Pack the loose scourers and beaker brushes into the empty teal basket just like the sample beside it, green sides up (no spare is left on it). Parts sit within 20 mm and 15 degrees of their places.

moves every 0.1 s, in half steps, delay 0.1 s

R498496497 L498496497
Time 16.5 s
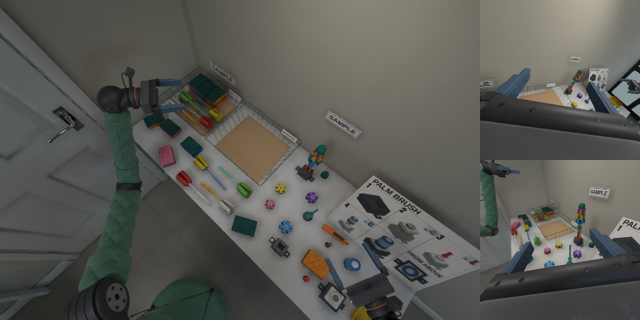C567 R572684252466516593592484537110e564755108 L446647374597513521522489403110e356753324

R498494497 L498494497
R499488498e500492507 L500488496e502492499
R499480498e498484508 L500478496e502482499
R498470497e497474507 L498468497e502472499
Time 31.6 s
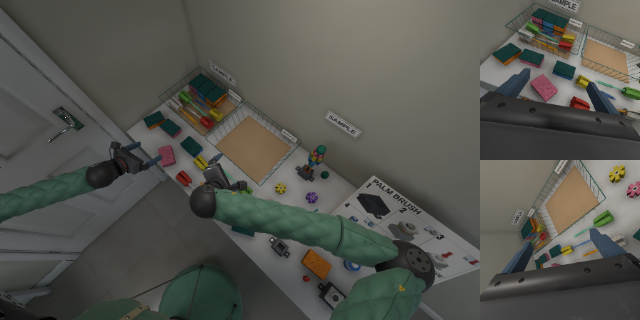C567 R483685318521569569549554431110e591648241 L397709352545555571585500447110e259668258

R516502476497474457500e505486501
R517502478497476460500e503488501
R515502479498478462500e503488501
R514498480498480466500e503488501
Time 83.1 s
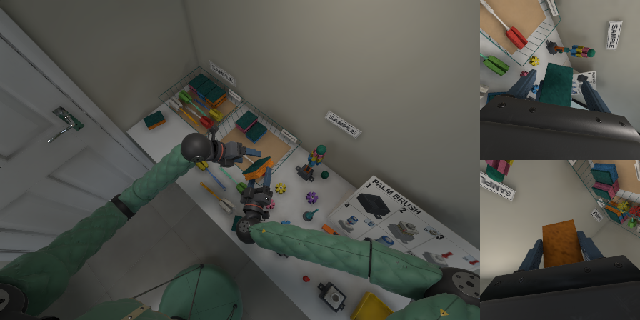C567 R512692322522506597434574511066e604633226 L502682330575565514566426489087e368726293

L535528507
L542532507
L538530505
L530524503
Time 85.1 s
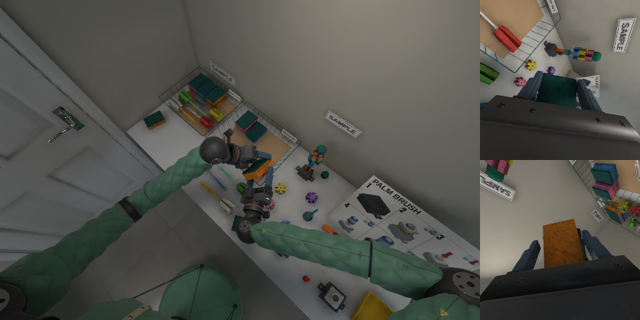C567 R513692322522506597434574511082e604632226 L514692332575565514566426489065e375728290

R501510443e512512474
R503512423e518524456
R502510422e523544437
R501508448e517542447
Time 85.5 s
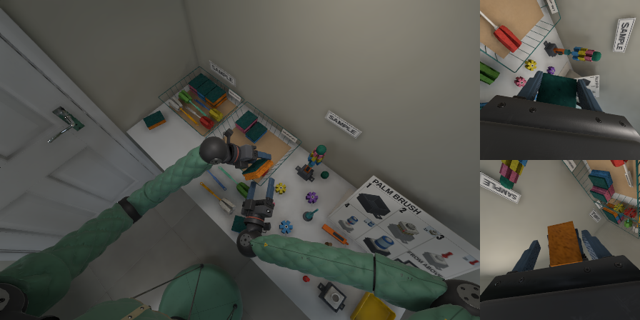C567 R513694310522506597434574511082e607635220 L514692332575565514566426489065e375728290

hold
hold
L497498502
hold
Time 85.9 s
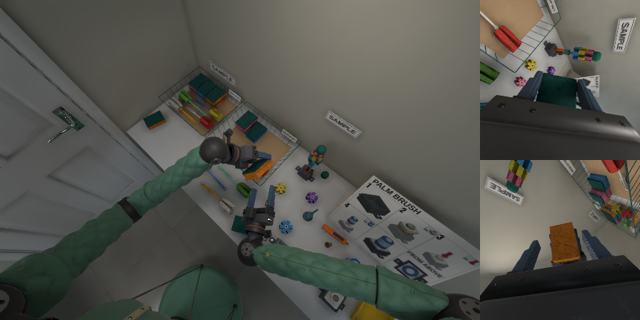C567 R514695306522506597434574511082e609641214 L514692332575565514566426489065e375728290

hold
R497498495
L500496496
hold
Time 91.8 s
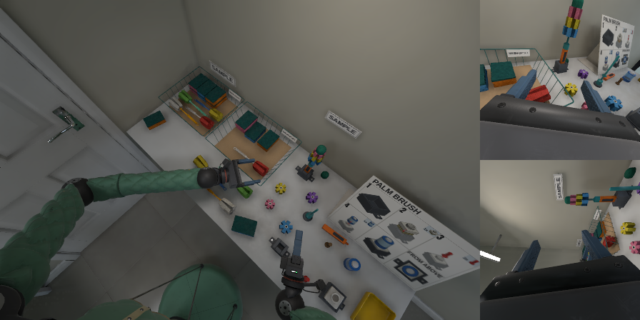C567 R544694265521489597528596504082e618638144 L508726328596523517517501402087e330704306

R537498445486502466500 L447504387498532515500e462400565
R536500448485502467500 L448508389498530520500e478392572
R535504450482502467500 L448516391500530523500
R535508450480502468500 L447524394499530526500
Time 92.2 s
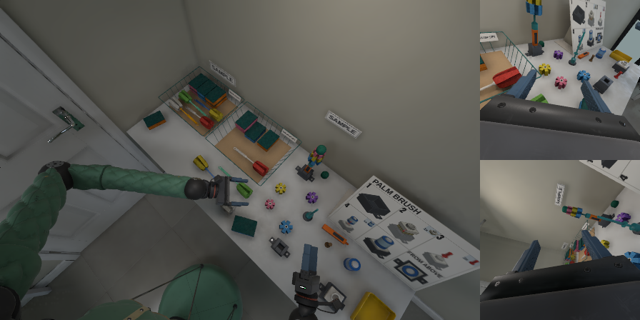C567 R551694255521494598549587495082e616633128 L499727307594534499499501400087e323690315

R536510452479500469500 L449538400502528529500
R535512453479498469500 L452548410504528530500
R532516452477498470500 L461556428505524527500e556420562
R530520453476498472500 L471554452505518523500e565428557
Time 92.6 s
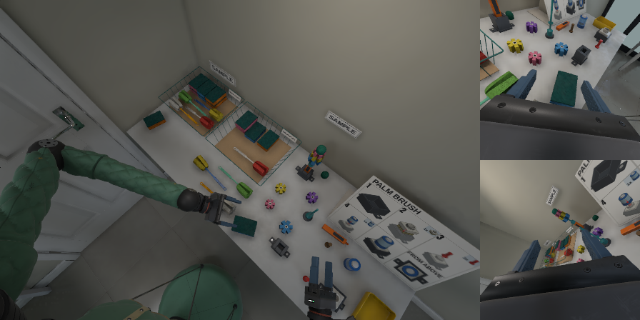C567 R559697245520505598568571482082e611625110 L489736287584552483479501402087e326671327

R530522456474496473500 L483534475501512513500
R529526459473494472500 L492512491501506506500
R526530458473494472500 L496502498
R523532460473492474500
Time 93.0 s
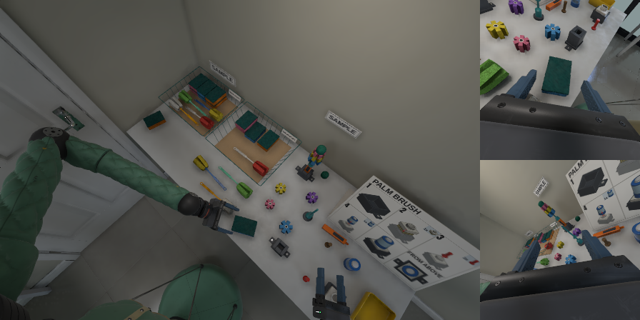C567 R566703236520519596581552473082e604618096 L486742283578559478473500404087e333662334

R523534465473492474500
R521538466474490476500e485488476
R521540469472490477500
R519542470472490477500
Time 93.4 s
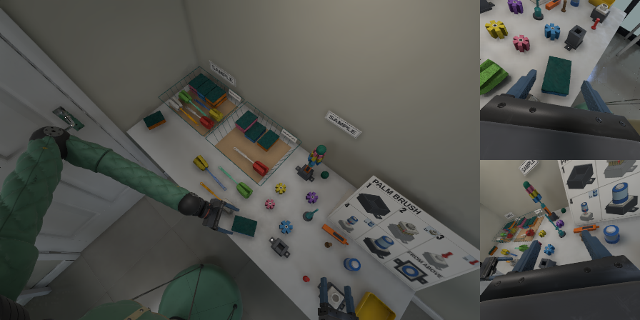C567 R571712229519534592591530471082e600614088 L486742283578559478473500404087e334662334

R516544469470488478500
R516544469470486478500
R517540471471484480500
R516538472475486482500
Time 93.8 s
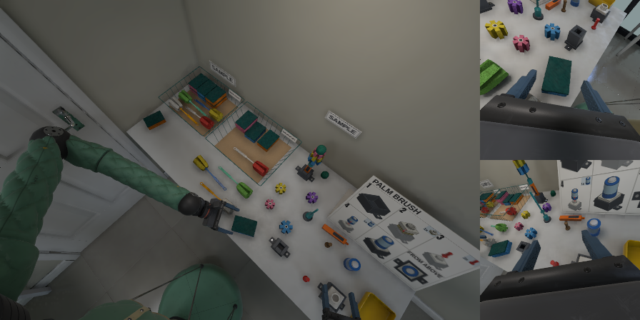C567 R576723222516552584597506477082e599610087 L486742283578559478473500404087e334662334

R507524481484492489500
R500506493
hold
hold
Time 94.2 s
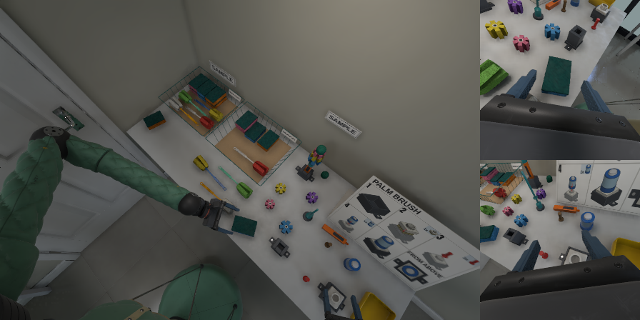C567 R578726220516557580598500480082e599609088 L486742283578559478473500404087e334662334

hold
R497498499
hold
R498500501
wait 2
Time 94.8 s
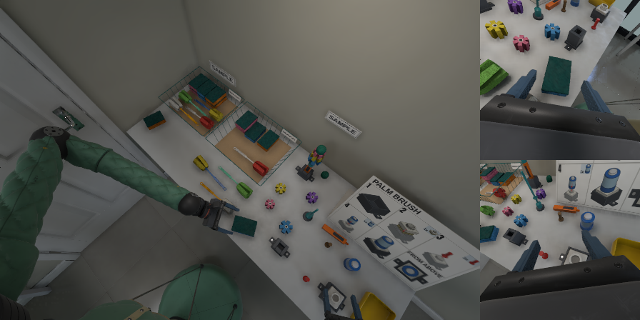C567 R578726220516557580598500480082e599609088 L486742283578559478473500404087e334662334

hold
L516518495e536504509
L536538490e556524508
L544546487
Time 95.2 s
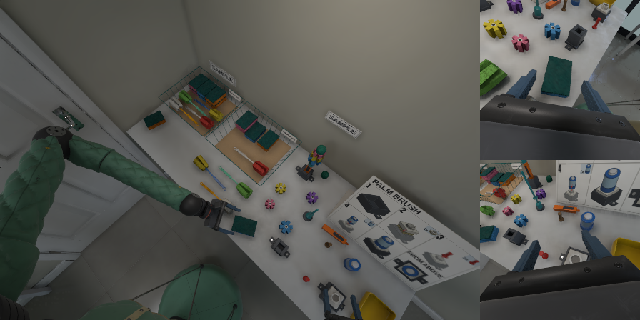C567 R577726220516557580598500480082e599609088 L489745282578559478473500404087e336662335

L539544488
L531532490
L521524492
L510510497
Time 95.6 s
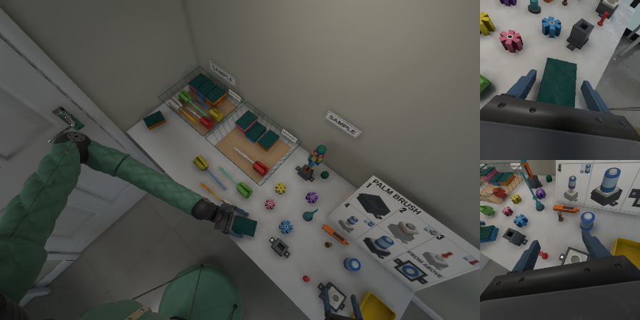C567 R578726220516557580598500480082e599609088 L497754280578559478473500404087e346671334

L501502497
R497496499
L499498498500500500460
L497496499500500500460
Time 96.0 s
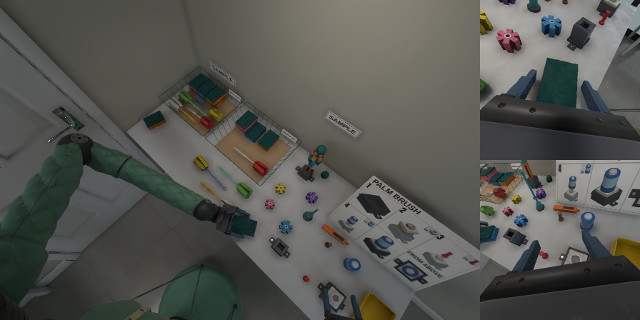C567 R578726220516557580598500480082e599609088 L498755280578559478473500404087e347673333

L497498499500500500460
L497498499499500498460
L499494498499500498490
L497474499500500500490
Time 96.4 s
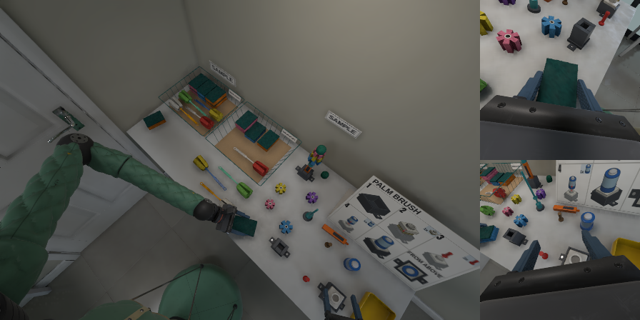C567 R578726220516557580598500480082e599609088 L498754280578558478473500404065e347672333

L497452499500500500490
L497434499
L499434498
L499456498
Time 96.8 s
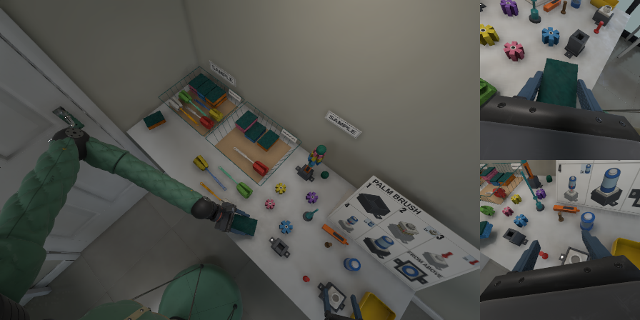C567 R578726220516557580598500480082e599609088 L498744280578559478473500404065e347667336

L499484498500500500500
hold
L497496499
hold
hold
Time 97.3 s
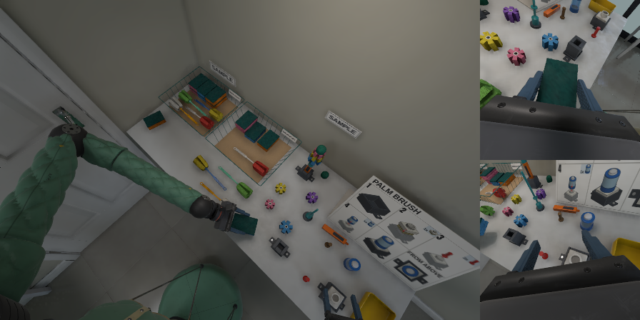C567 R578726220516557580598500480082e599609088 L498741280578559478473500404065e347663337

hold
R472496524506494499460 L503476524500492500500e495498499
R447494551511488498460 L509454553500482500500
R429494571515484498460 L511450580500476500500
R421494581518482496460 L516454600500472500500
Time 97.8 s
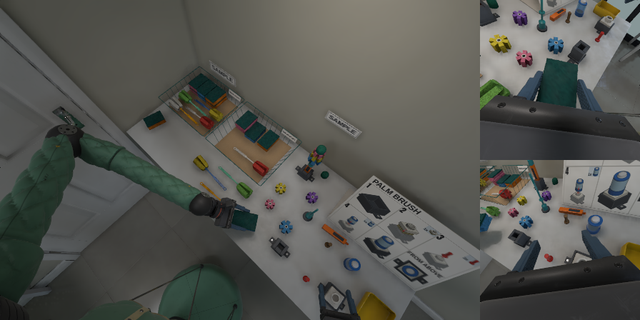C567 R572726225513554583599500484080e602612093 L499736285579559483479500402065e344663337

R419494582520482497478 L517468609500470500500
R416492582518482499500 L518478611502470499500e494512494
R415492580516482500500 L517486612502470499500e500520493
R412492582514482501500e531562605 L517492616502470499500e507518496
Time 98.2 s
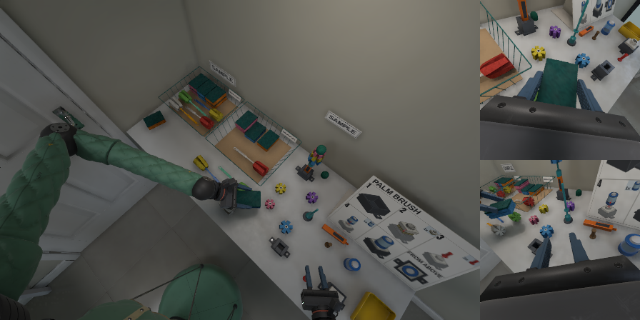C567 R556725243503543590600500497036e611625110 L503730307581559499499500400065e341662336

R417494579512482500500e526556608 L516496614502470499500e512518497
R416494582510482501500 L516496614500470500500e518518499
R417496579508482502500 L518496613500470500500e523518500
R415496580507482500500 L518496613502470499500
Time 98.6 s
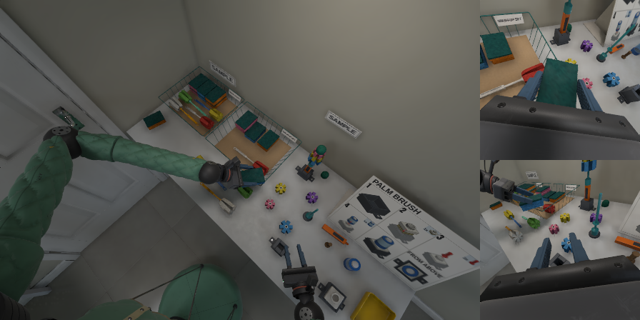C567 R538725260490534593599500510036e616638132 L507729332579559517521500402065e342665336

R417496579504482500500 L515498613502470499500
R417496579500482500500 L514498611502470499500
R416496577497480499500e497526626 L515496613502470499500
R416498577495480499500 L515498613500470500500
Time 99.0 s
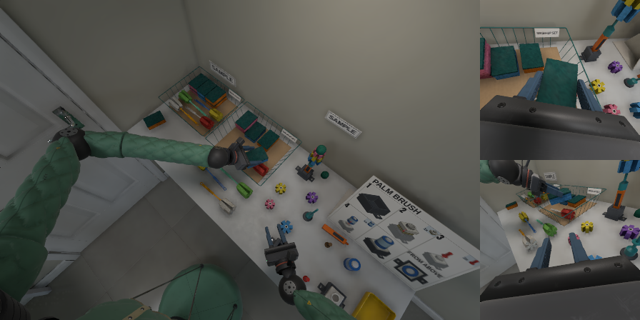C567 R521724278478531592597500524036e617648155 L511729357574559533541500409065e347668336

R417498576493482497500 L515498613500470500500
R414500578491482496500 L515502613500470500500
R417500576487482494500e478482652 L514506611503470501500
R416500577484482493500e471464663 L512514608503470501500
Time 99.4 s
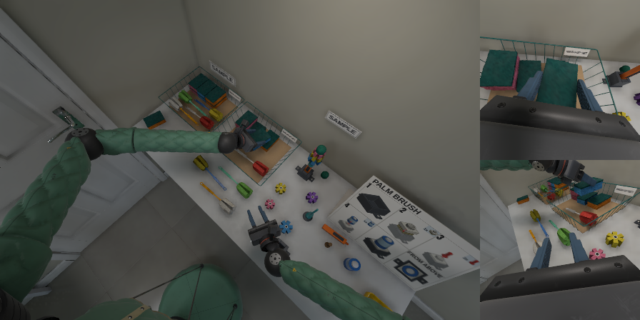C567 R503725295466536587593500537036e615651182 L515729381565559548560499420065e357670337

R417500576483482492500e459448668 L510532583502478499500
R418502573482482490500 L506550555500486500500
R415504575481482488500 L501556528
R418510573478482487500 L498548508
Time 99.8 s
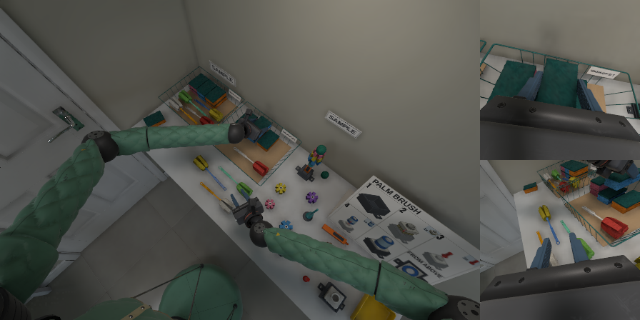C567 R486726312457547577587500549036e607641216 L517737400556559558572499431065e367674336

R423516573477482486500e406416660 L490530503
R424524572478482483500e399428646 L487514506502500499514
R430542562478482483500e391440632 L489504505502500499505
R441554553480484482500e381446624 L497500499500500500500e515508498
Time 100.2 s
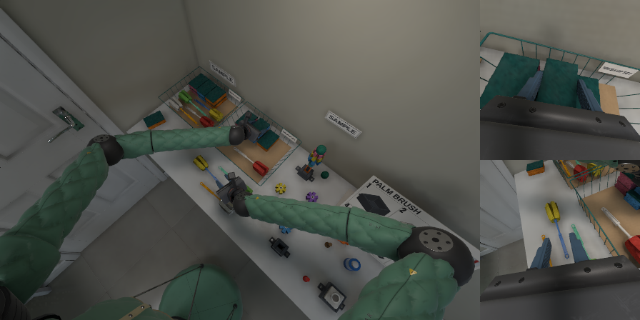C567 R469730328453563562580500560036e589625248 L516744403556559559573500431065e368678334

R455554541482486483500e390458604
R470552528484490486500
R485526514491494494500
hold
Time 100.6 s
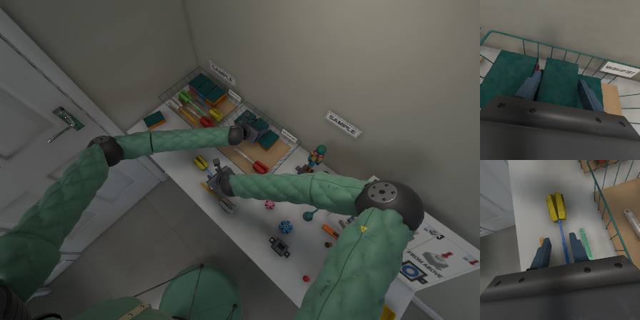C567 R459742338455576548573500568036e568616269 L516745403556559559573500431070e368679334

hold
R502498496
hold
hold
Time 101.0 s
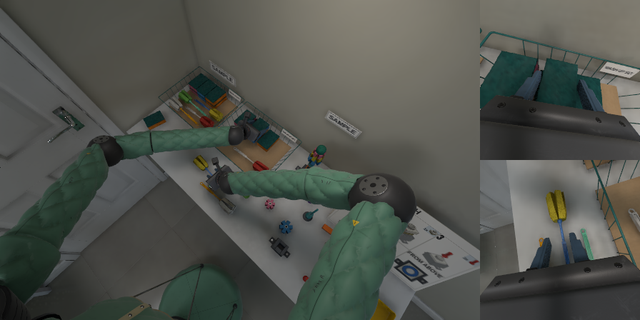C567 R459743338455576547572500569036e566615271 L516745403556559559573500431070e368679334

hold
hold
hold
R501496497
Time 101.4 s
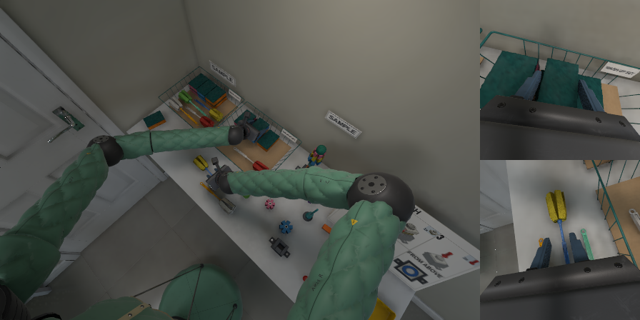C567 R458744338455577546572500569036e566615271 L516745403556559559573500432070e368679334

hold
R500496496 L502496496
R501498495 L504496495
hold
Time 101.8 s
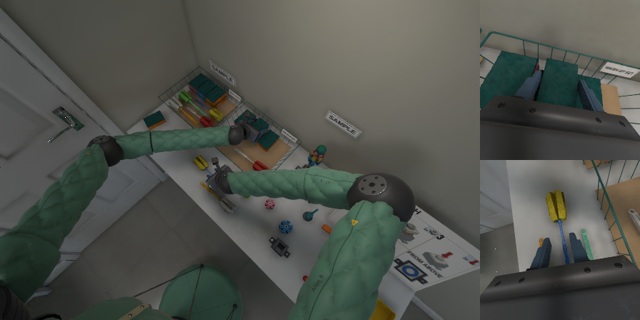C567 R458743338455577546572500569036e566615271 L516745403556559559573500431070e368679334

R502498496
hold
R501496497
R497506502 L498484497
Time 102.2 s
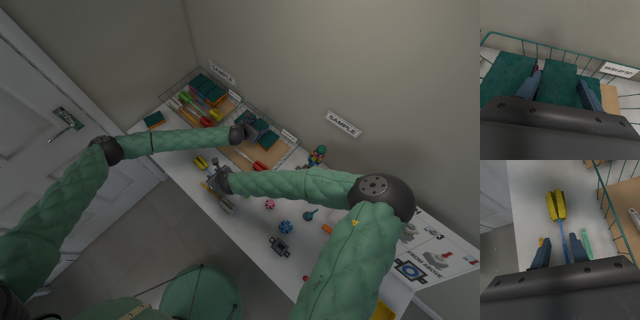C567 R459743338455577546572500569036e566615271 L516745403556559559573500431070e368679334

R488528512 L491454496
R480546521 L472428501500494500500
R479550522 L441426503500486500500
R478548518 L414436505500482500517
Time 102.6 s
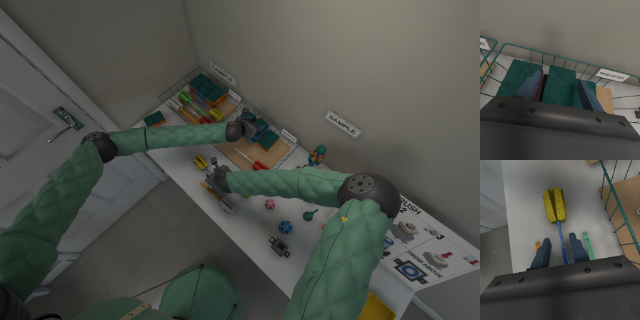C567 R456751341455577546572500569036e563620273 L512735403554558561575500434070e364675335

R485538514 L395454508500478500500
R489526509502500499464 L386472509500478500500
L385486507503478501500
R502492499500500500500 L382492506503478501500
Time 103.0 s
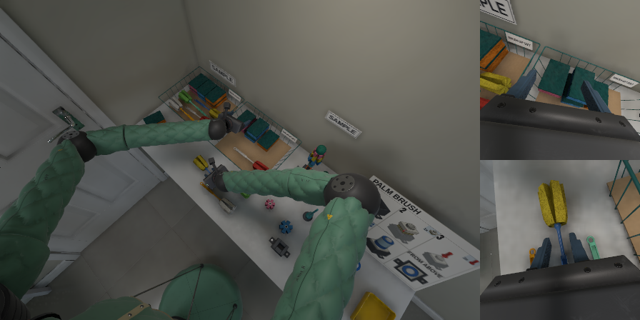C567 R452758344456577547572500569036e558628276 L489727405544558568584500446087e348671334

R503466498 L382496506500478500500
R501446497 L383496508500478500500
R501432497e492442507 L382498506500478500500e469498488
R501436497e492446507 L382496506502478499500e437496473
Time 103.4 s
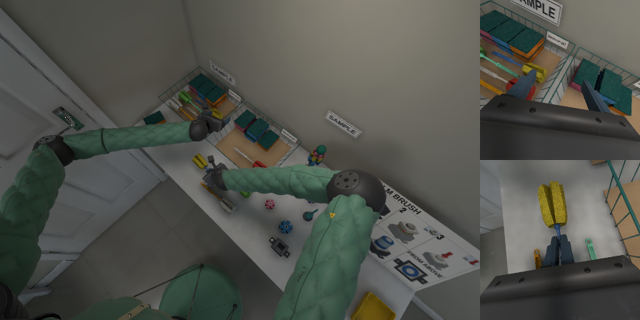C567 R453751345456577547572500569006e558623276 L464726407532558575592500460087e330670329

R501464497e486472508 L387496506502480499500
Re486492508 L391500506501480502500
L410496506501482502500
L437496504500488500500
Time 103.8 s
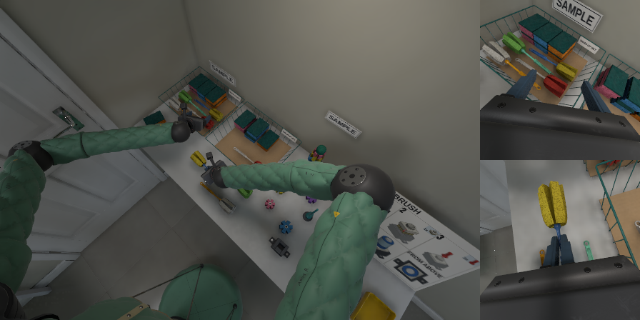C567 R452745344456577546572500569006e558615276 L440726409521558579597500475087e314668323

L468496501500494500500
hold
hold
R512482504500516500500 L471496502501488502522
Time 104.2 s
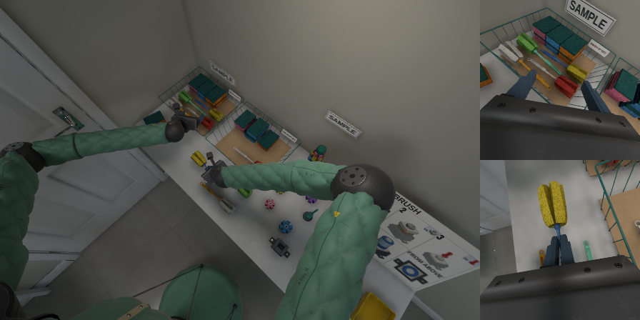C567 R453745345456577546572500569006e558615276 L434726409518558580598500478087e309666321

R522470513500532500500 L438496505503476501500
R527464514500540500500e515512491 L420496507502470499500
R526462512502540499500 L413496506502468499500
R529462513502540499500 L409498508503466501500
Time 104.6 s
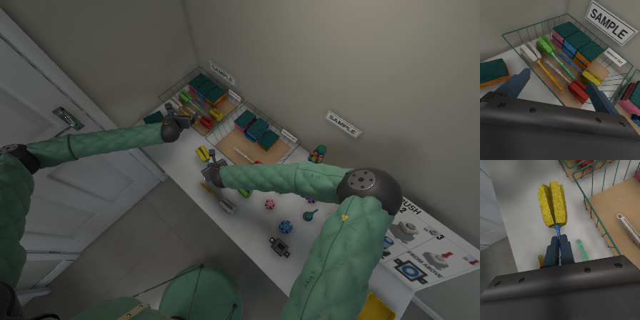C567 R457739347467577555586500551006e561616274 L421726411504557582600500495109e306666318

R527466514500538500500 L411502507501466502500
R527464514500540500500 L406504508501464502500
R529464513500540500500 L406510508503464501500
R528464511502540499500 L414518505503466501500
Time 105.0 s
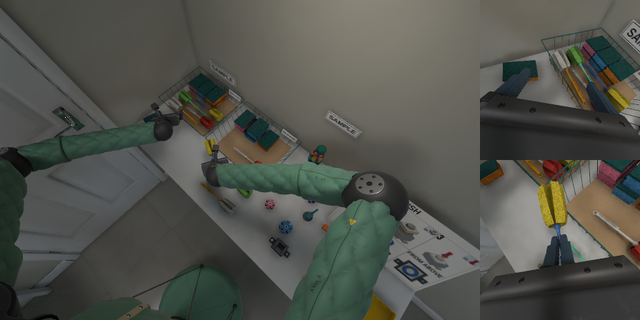C567 R463732351484577562597500524006e564616272 L401727413483556581598500521109e300665315

R531466512502540499500 L418524503501466502500
R531466512500540500500 L424538502501466502500
R532466511500540500500 L431548502501466502500e521526504
R532466511500538500500 L444548501501470502500e525526506
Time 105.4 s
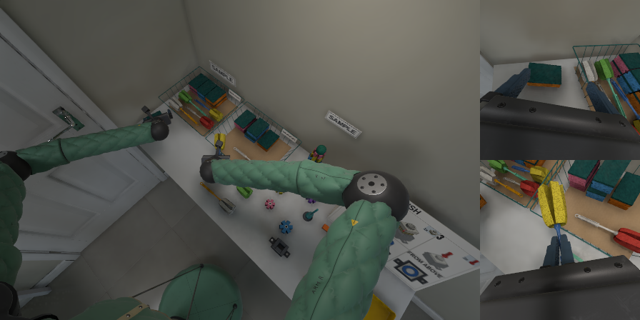C567 R470724354505577564600500492006e564615272 L382736415461555574589500547109e299668313

R532468511499538498500 L458540500501476502500
R532468511501540497500 L477524497500486500500
R532470511502540499500 L492504495500494500500
R535472511500540500500
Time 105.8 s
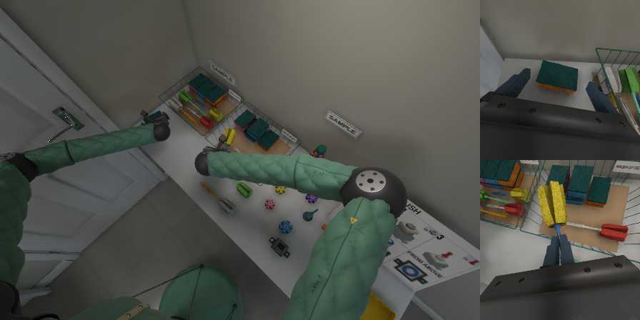C567 R476719357521577561594500467006e562614273 L376743415453555569582500557109e301670313

R536474513500540500500
R539478514502540499500 L502496499
R539482514502540499500e481510514
R541488513500540500500e478512514 Le512508504
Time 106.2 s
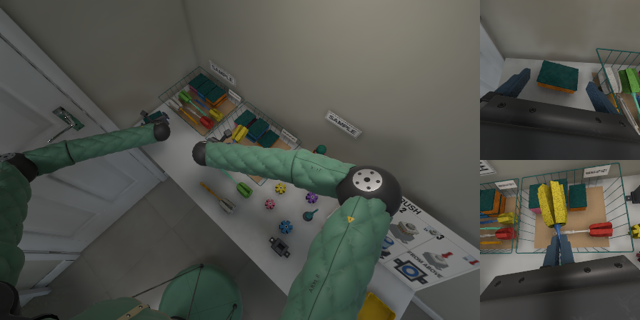C567 R483715360538577552581500442006e561614275 L376743415452555569582500557109e301670313

R541494513500540500500
R540506511500538500500
R539504514500538500500
R537514510500540500500
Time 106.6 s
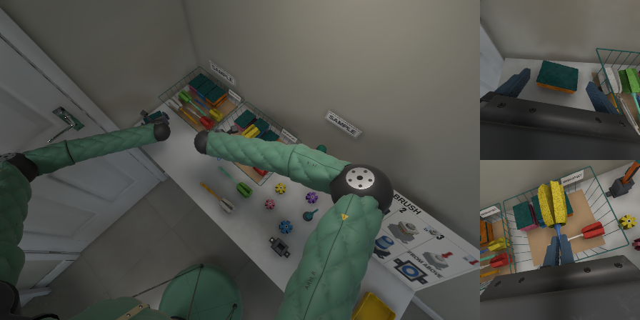C567 R492715363551577539561500421006e558616276 L376742415452555569582500557109e301670313

R534516510502538499500
R533518508502538499500
R533522508500540500500
R530524507500538500500e465540516
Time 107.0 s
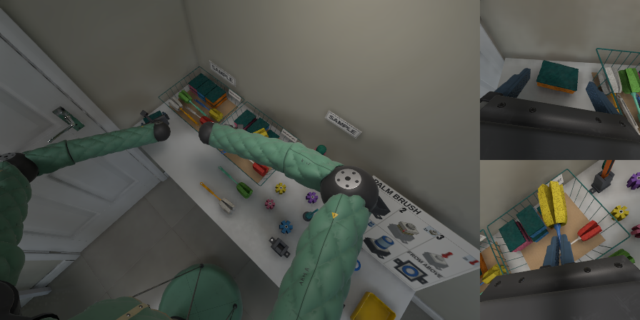C567 R499719366560577523535500406006e555623278 L376743415452555569582500557109e301670313

R526526505499538498500
R526524505502540499500
R525530503500540500500
R524528504500538500500
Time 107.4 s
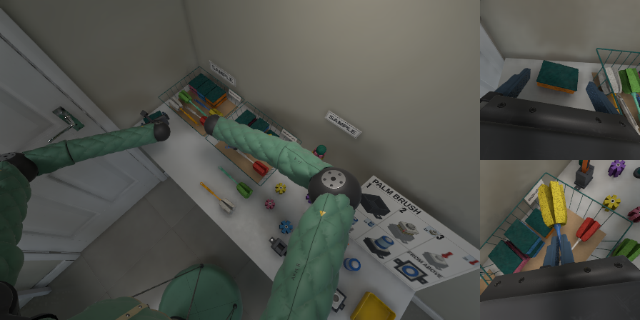C567 R505725368564577504507500400006e550630280 L376743415452555569582500557109e301670313

R521528504502538499500
R523528503502540499500
R520530502500538500500
R520530502500538500500e452546513
